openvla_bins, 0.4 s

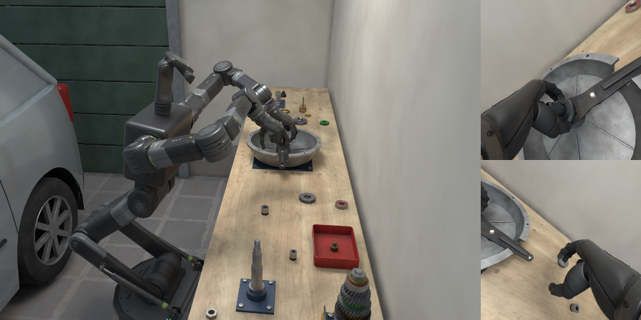R 125 -52 1605, 2 89 45, 100 2 -8, 56, tips 15 11 124, 24 82 126, 7 83 126, -10 40 66, -22 39 60. L 193 -96 1882, 0 89 46, -99 -7 13, 49, tips 14 -16 124, 24 -79 125, 6 -80 125, -10 -43 56, -22 -42 51. Base. Camera 845, -1 -90 -44

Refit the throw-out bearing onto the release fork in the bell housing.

128 128 128 128 128 128 149 128 128 128 128 128 128 128 128 128 128 128 128 128 128 128 128 136 132 128 128 128 91 128 128 128 128 128 128 128 128 128 128 128 128 128 128 128 128 128 128
